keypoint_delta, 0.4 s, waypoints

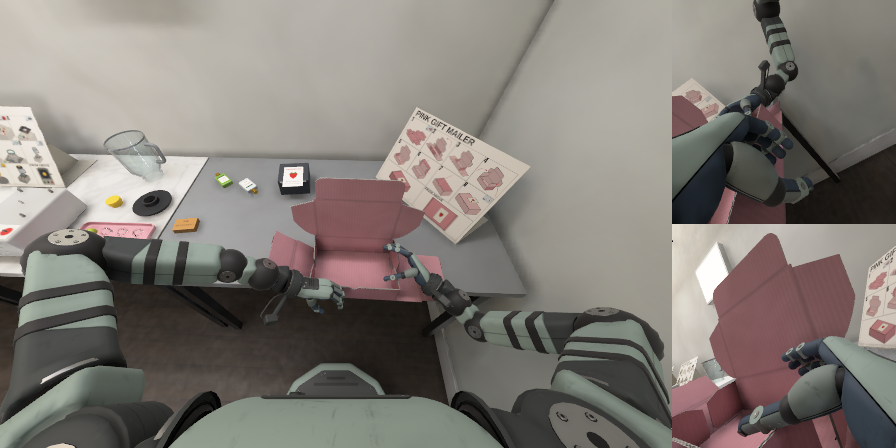R 145 570 301, -99 12 8, 3 -36 93, 75, tips 18 -3 106, 18 85 105, 3 85 105, -12 87 101. L -16 597 187, 30 93 -20, -95 27 -16, 35, tips 13 -15 104, 18 -64 106, 3 -63 105, -11 -64 102. Base. Head 0 52. Camera 1453, 0 79 61, 100 0 0

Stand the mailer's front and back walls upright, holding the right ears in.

R500507498499501495500497505t485489495i500500500m500500500r501498501 L500500499495502499504500500t499500500i500500500r500500500 B500500500
